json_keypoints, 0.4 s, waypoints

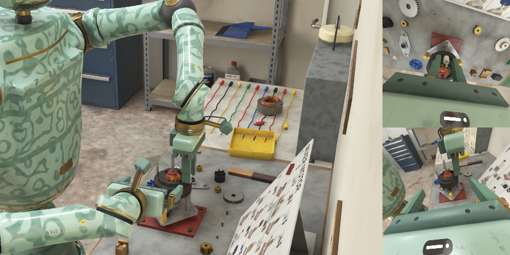R 455 -135 192, -4 95 -30, 100 4 0, 110. L 490 10 143, 0 -1 -100, 2 -100 1, 26. Base. Camera 818 -995 823, -27 84 -46, 95 32 2
{"right": {"points": [460.3, -249.4, 227.9, 390.2, -137.8, 192.2, 520.1, -132.1, 192.0]}, "left": {"points": [489.9, 11.1, 263.4, 490.4, -12.6, 143.6, 489.7, 33.6, 143.3]}, "base": [0.0, 0.0, 0.000]}

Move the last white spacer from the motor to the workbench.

{"right": {"points": [460.4, -249.3, 228.0, 390.1, -137.7, 192.8, 520.0, -132.0, 191.7]}, "left": {"points": [489.8, 10.8, 263.7, 490.1, 0.4, 143.7, 490.0, 20.7, 143.7]}, "base": [-0.4, 0.5, 0.000]}
